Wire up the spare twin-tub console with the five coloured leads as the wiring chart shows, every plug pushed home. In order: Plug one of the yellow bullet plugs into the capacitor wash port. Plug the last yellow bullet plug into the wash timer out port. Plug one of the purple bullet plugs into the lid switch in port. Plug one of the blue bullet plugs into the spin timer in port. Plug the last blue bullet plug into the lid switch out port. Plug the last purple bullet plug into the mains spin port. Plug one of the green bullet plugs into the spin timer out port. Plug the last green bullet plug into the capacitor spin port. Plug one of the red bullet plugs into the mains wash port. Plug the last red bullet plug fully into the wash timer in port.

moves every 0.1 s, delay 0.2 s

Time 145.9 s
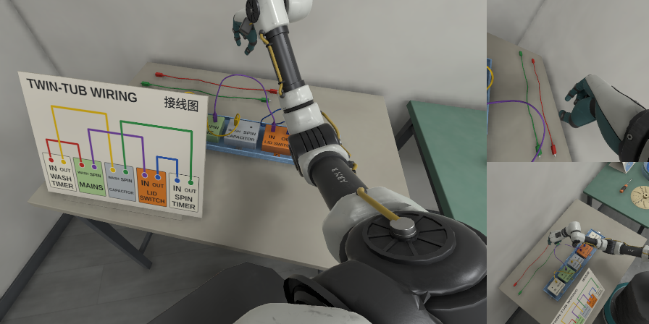C552 R502583422492595531437471572013t515528624i515566625m506543574r490540566l478539559e539591329

hold
B499500497
B497498487
B493495473
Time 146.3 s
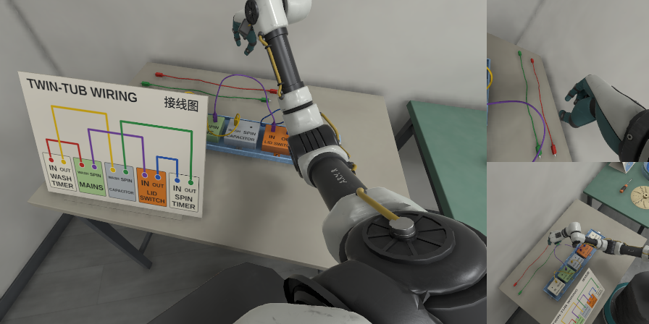C552 R502583422492594532438470573013t515528624i515566625m506543574r490540566l478539559e539591329

B491494467
B493495475
hold
hold
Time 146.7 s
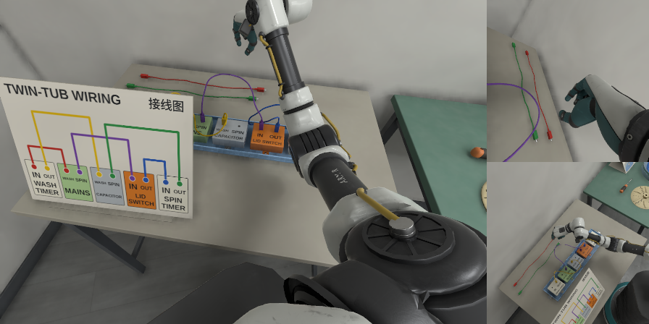C552 R502583422492594532438470573013t515528624i515566625m506543574r490540566l478539559e541591328

hold
hold
hold
hold
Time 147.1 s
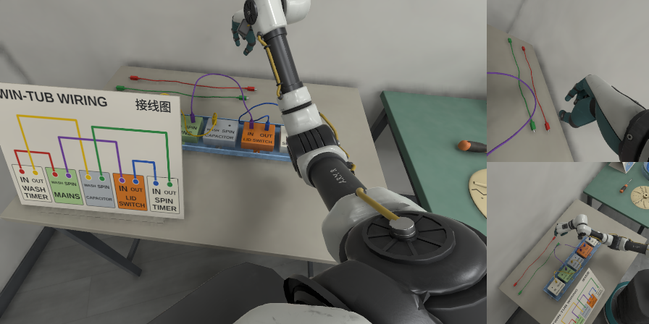C552 R501583422492595532438470572012t515528624i515566625m506543574r490540566l478539559e539591329

hold
hold
hold
hold
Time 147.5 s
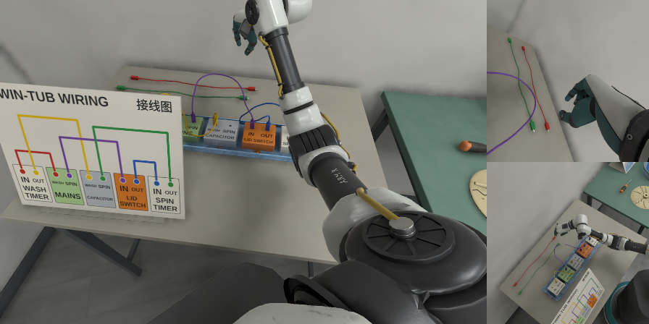C552 R502583422492594532438470573012t515528624i515566625m506543574r490540566l478539559e539591329

R502504501498504502500
R505510504495509504500
R507516506492513505500
R507519508490515506500
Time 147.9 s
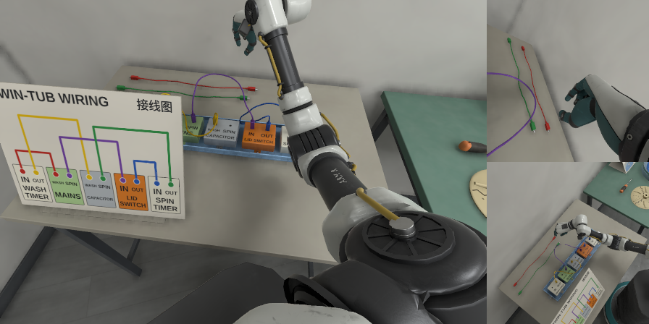C552 R503585423491595530441471575012t515528624i515566625m506543574r490540566l478539559e539592329

R509525510488518508500
R511529510488521509500
R511529509487523510500
R509527508487523510500
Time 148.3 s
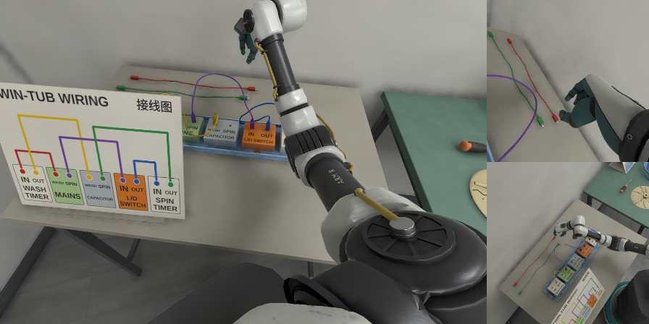C552 R506595427487598517464479591012t515528624i515566625m506543574r490540566l478539559e537592329

R505524507489521509500
R501523504491518507500
R499523502493514505500
R498524500495510504500
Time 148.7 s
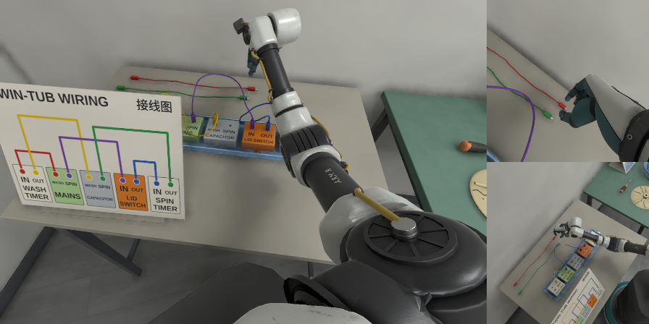C552 R509607430477597506496493600012t515528624i515566625m506543574r490540566l478539559e533591329

R498520499
R499513499
R499505499
hold
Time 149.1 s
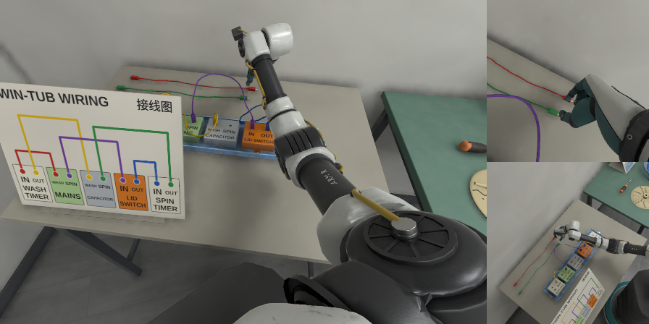C552 R508617431472596502509500600012t515528624i515566625m506543574r490540566l478539559e532593328

hold
hold
hold
R498507498
R496516498
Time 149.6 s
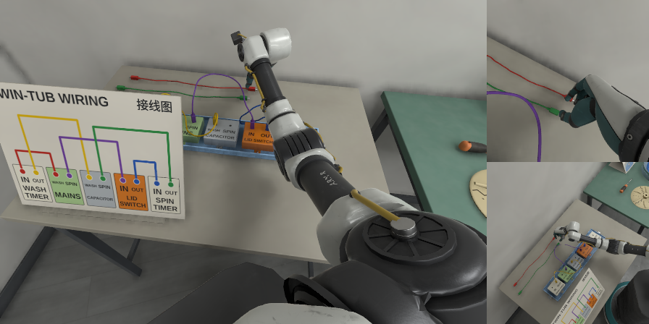C552 R508618431472596503508500600012t515528624i515566625m506543574r490540566l478539559e532593328

R494522498
R494522498
R494521498500500500500
R496518499
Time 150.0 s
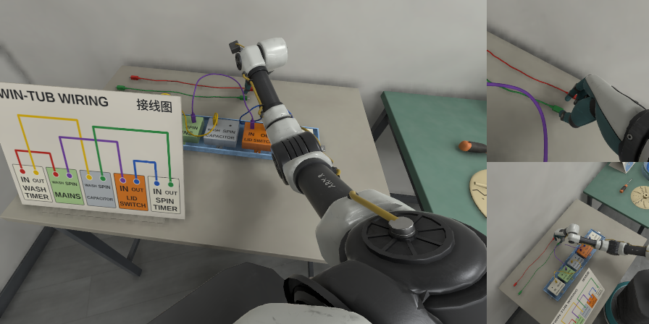C552 R506627431472596502508500600012t515528624i515566625m506543574r490540566l478539559e530595326

R498513499
R498508499
R499503498
hold
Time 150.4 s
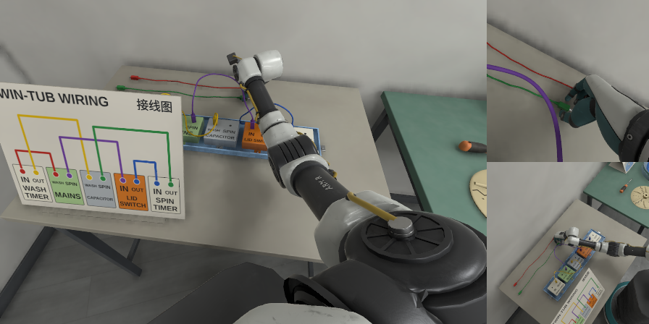C552 R505633431472596502508500600012t515528624i515566625m506543574r490540566l478539559e529596326

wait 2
Rt500504500i500495500
hold
Rt499504500i500495500
Rt500504500i501495500
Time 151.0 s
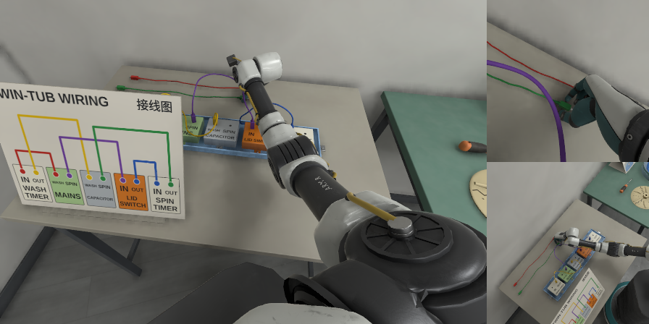C552 R505634431472596502508500600010t515529624i515564626m506544574r490540566l478539559e529597326

Rt500504500i501495500
Rt500504500i501495500
Rt500501499i500497499
Rt500506498i500493497m500500499r500500499l501500499
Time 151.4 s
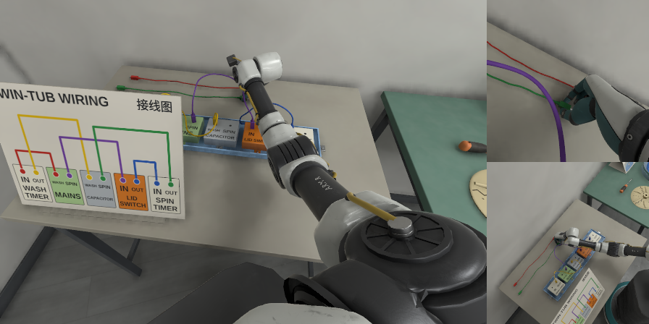C552 R505634431472596502508500600003t515533625i516559626m506544574r490540566l478539559e529596326

Rt501511497i502489496m500500497r500500497l501500497
Rt500509498i501493498
Rt500505499i500497499m500500497r500500497l501500497
Ri500496499m500500497r500500497
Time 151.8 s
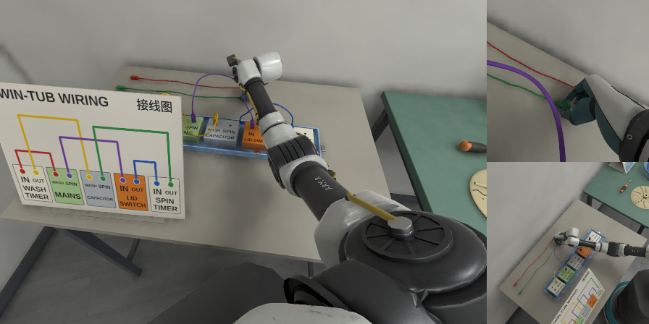C552 R505634431472596502508500600002t515534624i516558625m506544572r490540563l479539557e529597326

Ri501495498m500500497l500501498
Rm500500497r500501498
hold
R501493499
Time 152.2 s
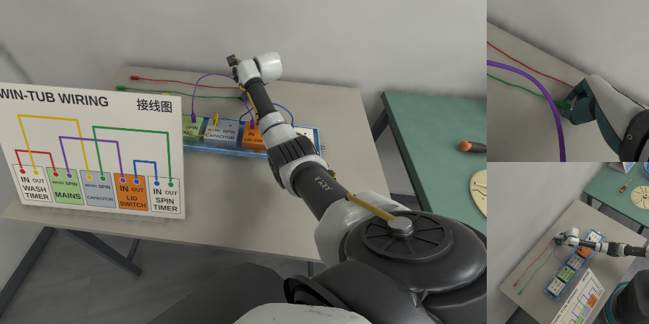C552 R505634431472596502508500600002t515534624i516558625m507544568r490541561l479540554e529597326

R503482499
R513476498
R528478497500500501500
R543485495499499501500
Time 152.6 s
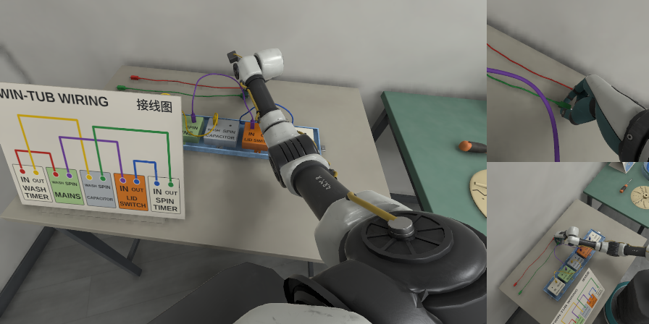C552 R507628431472596503508500600002t515534624i516558625m507544567r490541560l479540554e531596326

R553491494499498501500
R559496493
R560498493
R560497493
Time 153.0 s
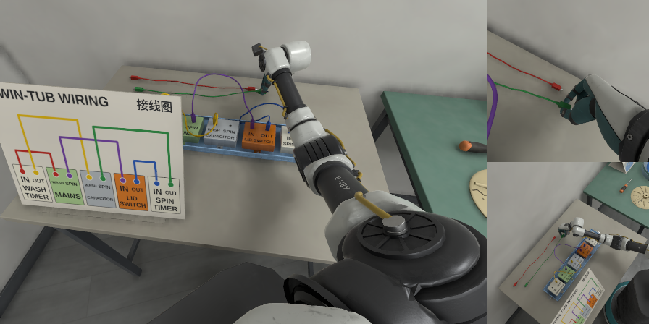C552 R528625429471596501507501600002t515534624i516558625m507544567r490541560l479540554e549596325

R561496493500500499500
R562496492
R561498491
R558501491
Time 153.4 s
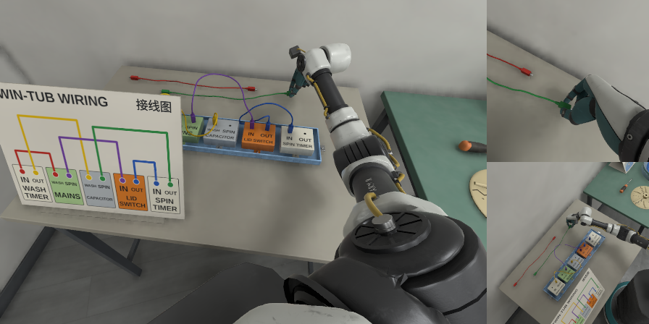C552 R553625426472596501506501600002t515534624i516558625m507544567r490541560l479540554e568591321

R553504492
R543508493
R532512494501501499500t501505498m500500499r500501499l500500499
R521514495i500496499
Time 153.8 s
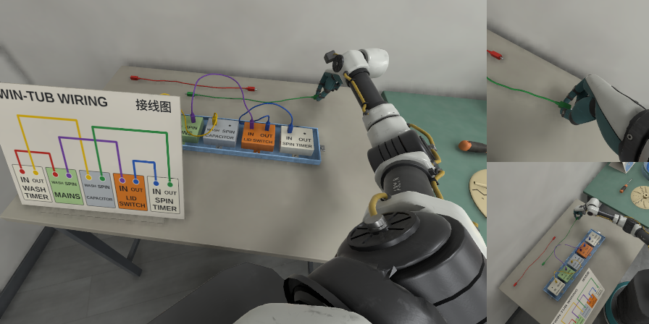C552 R575627424472596501506501600002t515534624i516558625m507544567r490541560l479540554e579584318

R510513496
R502509497
Rt501504499
hold
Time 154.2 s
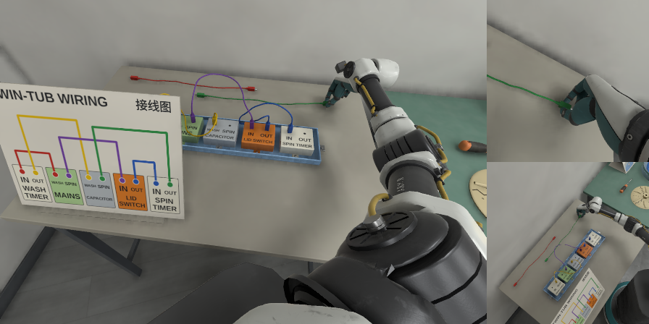C552 R581633423472596502507500600002t515534624i516559625m507544566r490542559l478540553e580584317

hold
hold
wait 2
R498497497
hold
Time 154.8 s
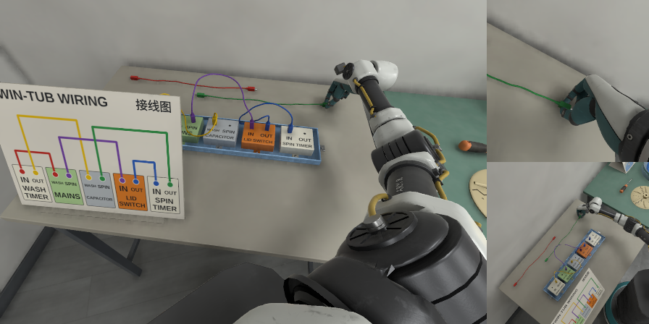C552 R581633423473596502507500600002t516534624i516558625m507544566r490542559l478540553e580584318

hold
R500498498
Rt500503499
Rt500501500i500499500
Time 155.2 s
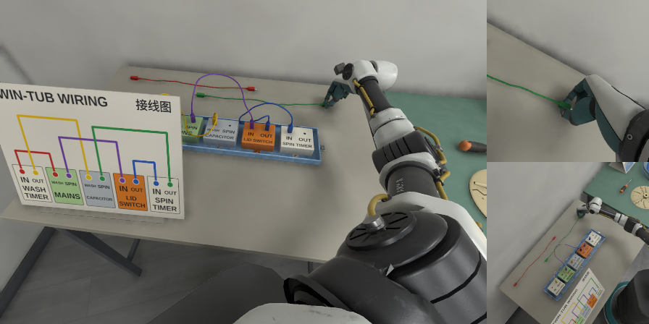C552 R581633423473596502507500600002t516534624i516558625m507544566r490542559l478540553e580584317

R499497497t500499500i500501500
R499496497t500498500i500503500
Rt500498500
R500496498
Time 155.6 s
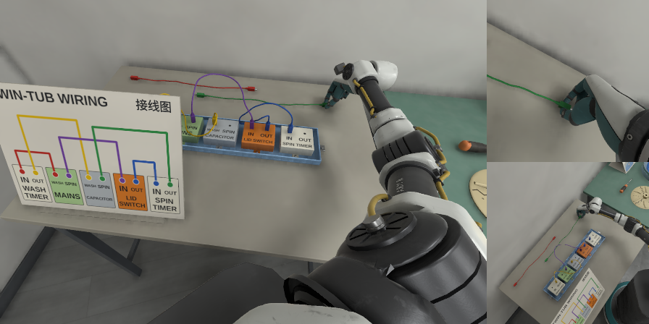C552 R581633423473596502507500600005t515532624i516560626m507544566r490542559l478540553e580584317

Ri499502500m500500502r500500502l500500502
Rm500500505r500498503
Rm500500505r500498504
R499496498t500494500i500506500m500500505r500498503l500500502
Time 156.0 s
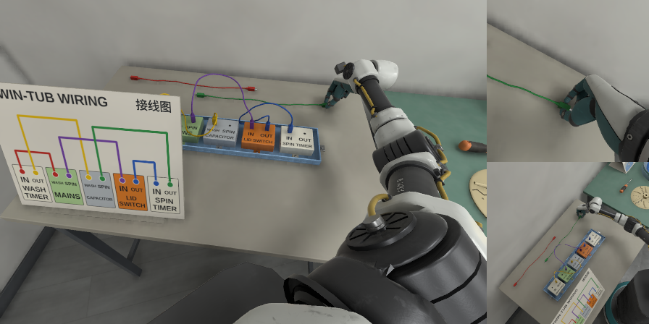C552 R581633423473596502507500600007t515531624i515562626m507544569r490541561l478540555e580584317

R499486498500500499500m500500502r500500502
R498476498500500497500m499500502r500500502l500500502
R495476499498499491500l500500502
R491483501497499485500m500500501r500500502
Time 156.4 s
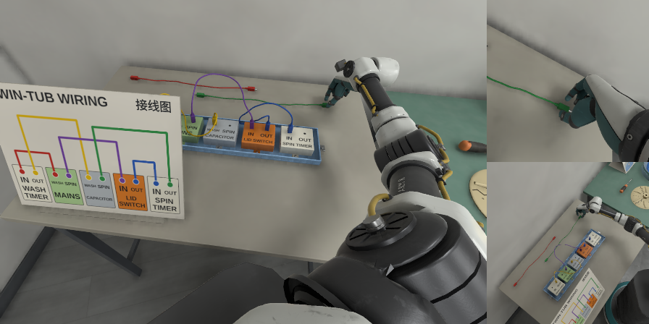C552 R581628423474597502507500600015t515526624i515568626m506544573r490540564l478540557e582582317

R487488504497500480500l501499502
R486491505497501477500
R484490504496501476500
R483490502496501475500
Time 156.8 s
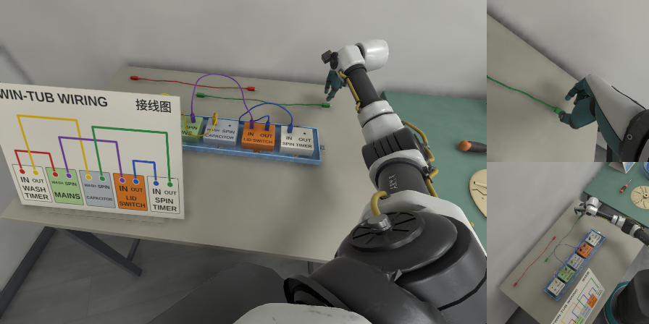C552 R578623425500600497508503600016t515525624i515568626m506544574r490540566l479539559e571586322

R483489500497501474500
R482489499498502473500
R483488498498502473500
R485490498498502476500
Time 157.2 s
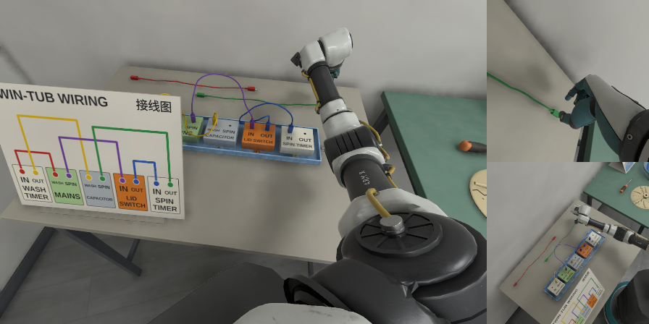C552 R573619426536593492511504599016t515525624i515568626m507544574r490540566l479539560e553590327

R489496497498501480500
R493503497498501484500
R498508497499500490500
R502510497500500496500
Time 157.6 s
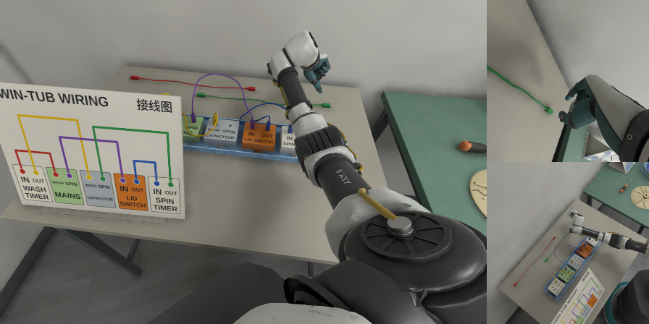C552 R569618425561578488515504599016t515525624i515568626m507544574r490540566l479539560e541592329

R503507497500500499500
hold
hold
hold
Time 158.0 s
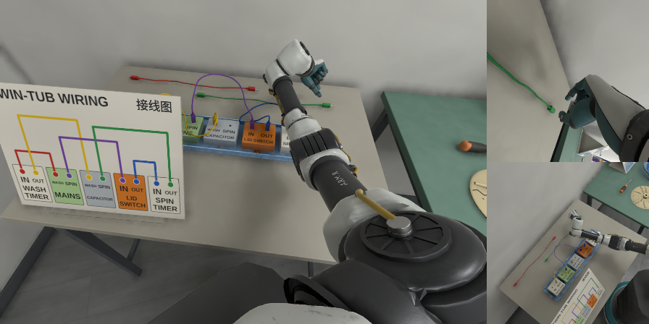C552 R569621425564575488515504599016t515525624i515568626m507544574r490540566l479539560e540593328

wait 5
R501498499
hold
hold
hold
R506504497
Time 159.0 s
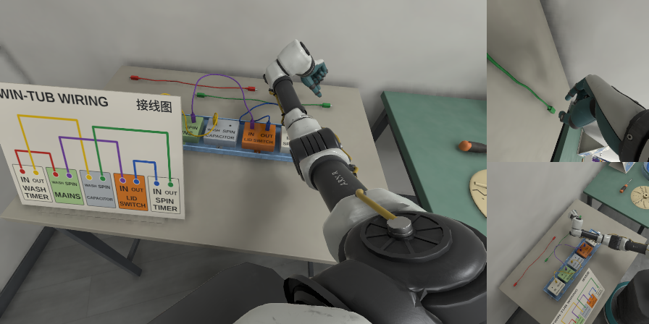C552 R570621425564576488515504599016t515525624i515568626m507544574r490540566l479539560e540593328

R513511495500501500500
R516516495
R516517495
R513516495
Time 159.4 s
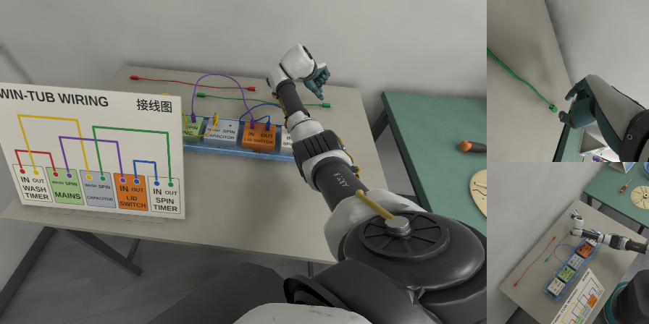C552 R574626424564575487515504599016t515525624i515568626m507544574r490540566l479539560e543594327

R510514496
R506511497
R503507498
R501503498
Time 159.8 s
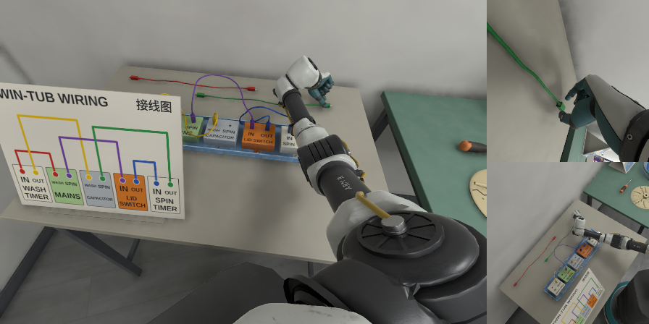C552 R578633423564576487515504599016t515525624i515568626m507544574r490540566l479539560e545596326

R500500498
hold
hold
Rt500504501i500495500
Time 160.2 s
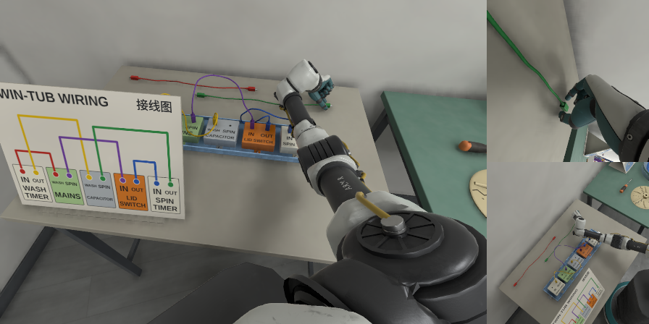C552 R579634423564576487515504599016t515525624i515568626m507544574r490540566l479539560e545596326

hold
Rt500504500i500494500
Rt500506500i501494500
Rt500506500i501494500
Ri501493500
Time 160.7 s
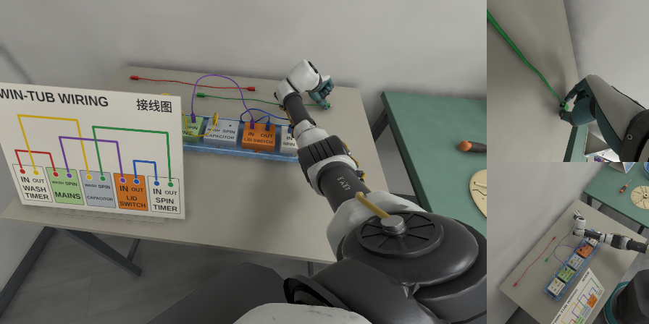C552 R579634423564576487515504599008t515530625i515563626m507544574r490540566l479539560e545596325

Rt500505500i501493500
Rt500503499i501496499
Rt500508497i501492497m500500499r500500498l500500499
Rt501512496i502488495m500500497r500500497l500500497
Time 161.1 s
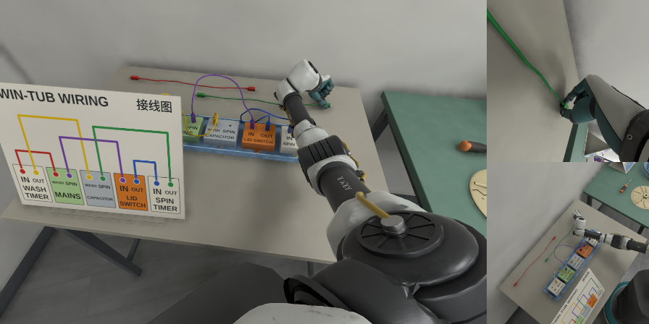C552 R579634423564575487515504599003t515534625i516559627m506544574r490540566l479539560e545596326

Rr500500497
Rt501507498i501493497m500500497r500500497l501500497
Rt501505498i501494498m500500497r500500497
Rm500500497r500500497l500501498
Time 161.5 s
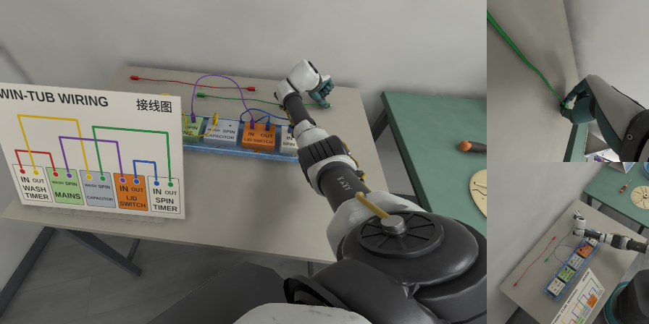C552 R579634423564576487515504599002t515535624i516558626m507544571r490540563l479539556e545596325

Rm500500497r500501498l500501498
R500496498
R500487498500500501500
R501476497499501503500r499501499
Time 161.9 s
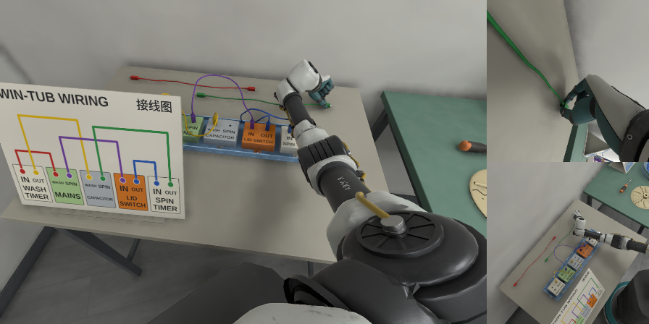C552 R579634423564576487515504599002t515534624i516558626m507544567r491540560l479540554e545596325

R501472494497501508500
R500474490494499514500
R496478487492496520500
R492481485490494523500t501507499
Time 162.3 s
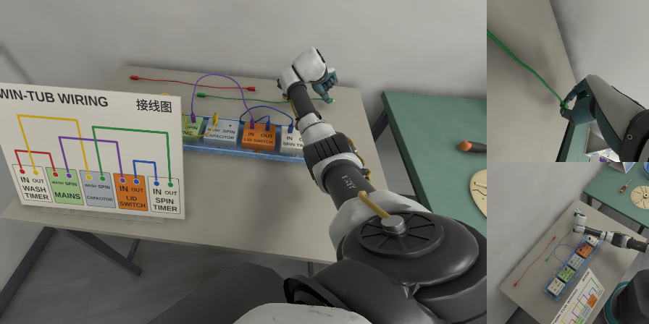C552 R579625421555582483515510598002t515534624i516558626m507544567r490541559l479540554e550593326

R488482483488491524500t501508498i501492497m500500499r500501499
R486481481487489524500t501509498i501491497m500500498r500501498l500501499
R487479478487489525500t501510497i502490497m500500497l500501498
R490479476488490526500t501511496i502489496r500501498
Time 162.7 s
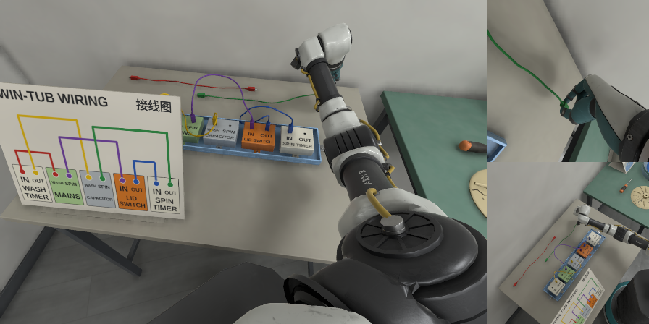C552 R573618414529592474496528596002t516535624i516558625m507544566r490542559l479541553e560587327

R494478476489491526500t501512496i502487496m500501498r500501498
R497479476491492525500l500500499
R498480476492493525500
R497481476493494524500
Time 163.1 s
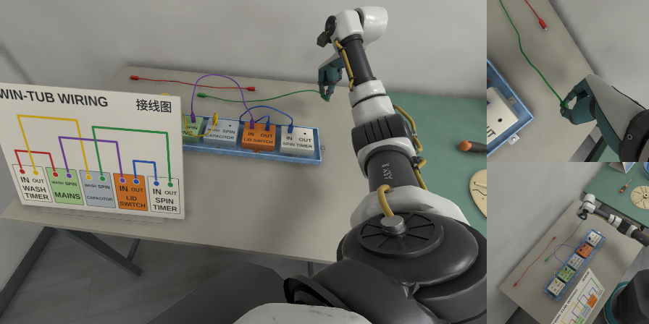C552 R569610405500592462471537588002t516535624i516558626m507545563r490543556l478541552e572578325

R494484476494493525500
R491490475496492525500
R488498475497490526500
R487505475498490527500
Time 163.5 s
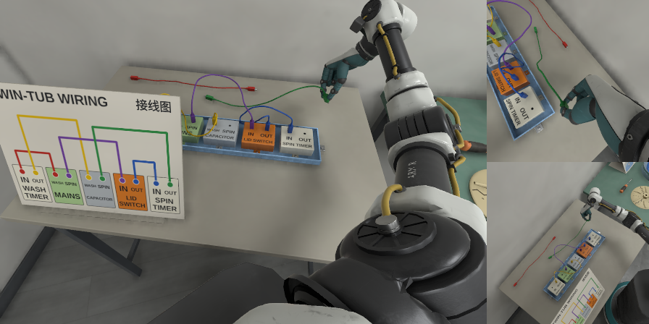C552 R565605395474584453449530581002t516535624i516558626m507545563r490543556l478541551e584571320

R487511478499492525500
R489514481501495522500
R490518484502498517500
R492520486502499512500t501510497i501488496
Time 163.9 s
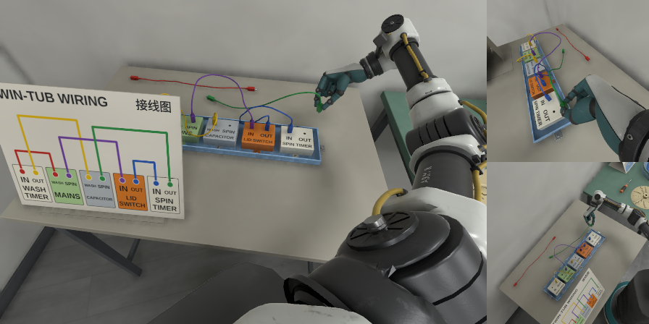C552 R559608386453571447432509573002t516535624i516558626m507545563r490543556l478541551e590570316

R493517490501500506500t501509497i501490496
R495513493t501505499i501493498
R497506495500500501500i501494498m500499501r500500501l501500501
R498501497m500499502r500499502
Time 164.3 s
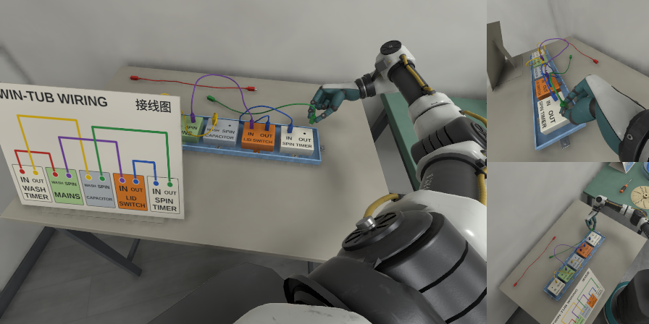C552 R556616383446566448431500572002t516535624i516558626m507545563r490543556l478541551e592572313

Rm500499502l501499502
hold
hold
hold
hold
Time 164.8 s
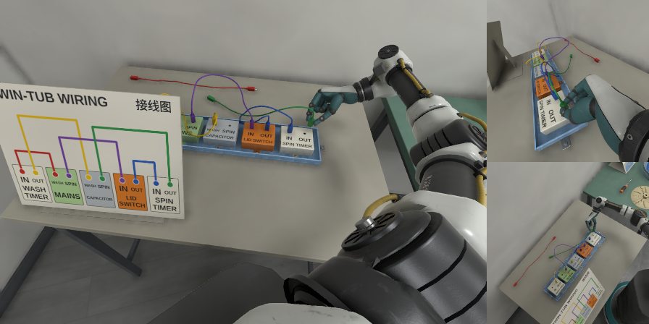C552 R556617382445565448431500572002t516534624i516558626m507544565r490542558l479540553e591573313

hold
R499498498
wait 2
R496500494499500501500t500508498i501492498
R492502491498500502500i501492497
R491503489497500502500m500501499r500501499l500501499
R492502490497500502500i501491497
R495502494
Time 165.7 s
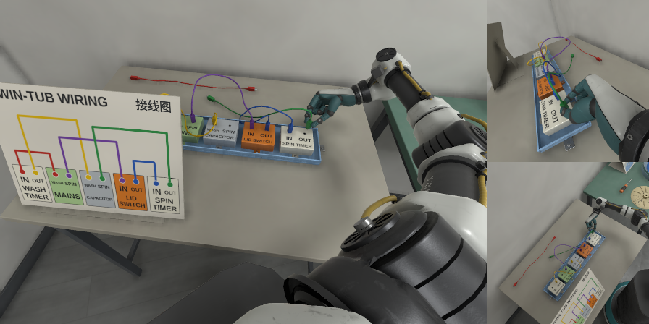C552 R553618380444563446431500572002t516535624i516558626m507544565r490542558l479541553e593573311

R498501497500500501500
R499502498
R499502498
R499502498
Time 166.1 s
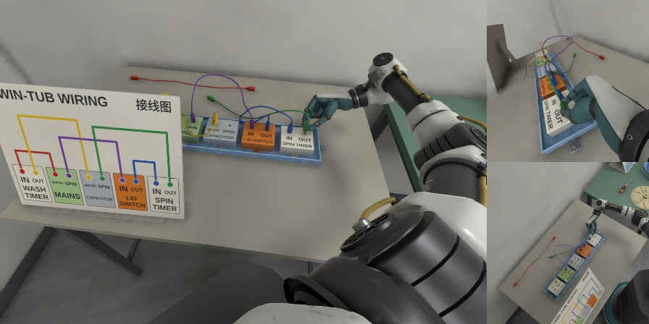C552 R552620379443561445431500572002t516535625i516558626m507545564r490543557l478541552e593574311

R499501498
R499501498t499510497i502490497m500500499r500500499l500500499
Rt499512496i502488496
Rt499513495i502487495
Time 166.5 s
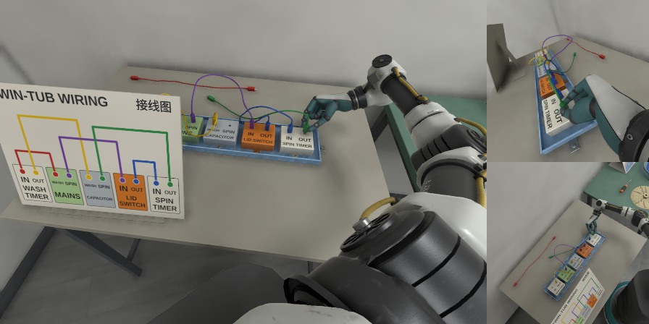C552 R552620379443561445431500572002t516535625i516558626m507545564r490543557l478541552e592574311

Rt499515495i502485494r499501499
Rt499516495i503484494
Rt500517494i503483493m500500499
Rt500521492i504480491
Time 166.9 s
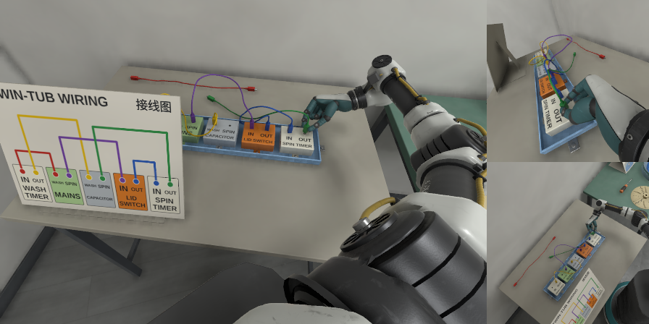C552 R552620379443561445431500572001t516535624i516557625m507545563r490543556l478541551e592574311

R500500497t502532485i506469484m499500500
R501501497500500501500t503535482i506466480
R501501498500498501500t503535482i504466480
R500503498500495500500i506465480
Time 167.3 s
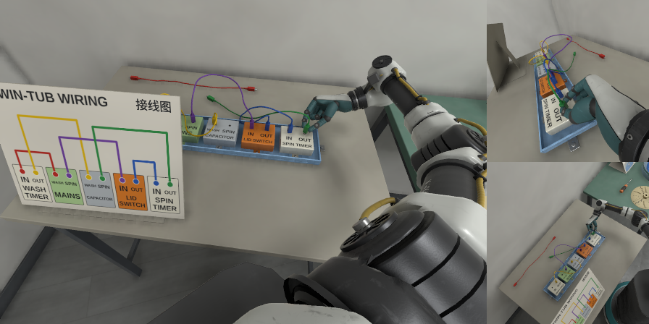C552 R553621379443561445431500572000t516536624i517557625m506545563r489543556l478541551e592574311

R499505498500493500500
R499506498
R500506497500503499500
R502507495500512499500
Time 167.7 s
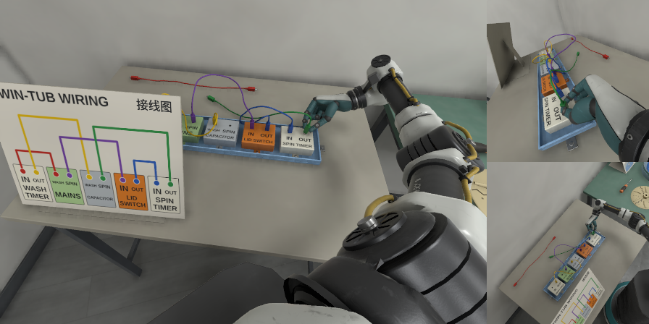C552 R553621379446560442426498567000t516536624i517557625m506545563r489543556l478541551e587578315

R502506494500515499500
R502506494500516499500
hold
R499506497499500499500
